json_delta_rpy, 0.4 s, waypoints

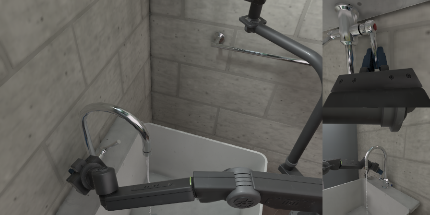R 617 -447 973, 32 -73 -61, 87 48 -12, 13. Camera 601 86 1718, -31 -64 -71, -90 43 1

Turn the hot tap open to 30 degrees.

{"arm": {"position": {"x": -5.5, "y": 3.0, "z": 0.8}, "rotation": {"roll": -3.8, "pitch": -3.0, "yaw": 0.1}, "grip": 0.00}}
